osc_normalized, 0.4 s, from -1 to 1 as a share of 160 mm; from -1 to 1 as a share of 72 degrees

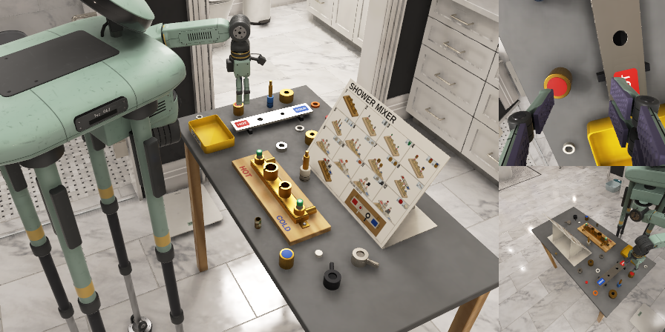R 646 91 100, 0 -1 -100, -58 -81 1, 59. Base. Camera -396 -980 1022, 55 54 -64, 70 -71 0

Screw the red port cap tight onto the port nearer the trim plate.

[0.076, 0.151, -0.131, 0.000, 0.000, 0.051, 0.02, 0.000, 0.000, 0.000]
